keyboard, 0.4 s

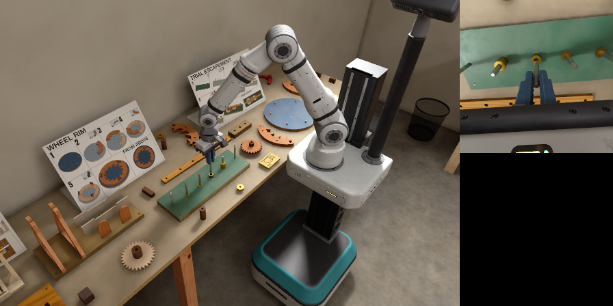R -79 1014 1073, 0 100 0, -68 0 -73, 9. Base. Camera 1113, 0 67 74, 100 0 0

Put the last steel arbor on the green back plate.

> f7 x9
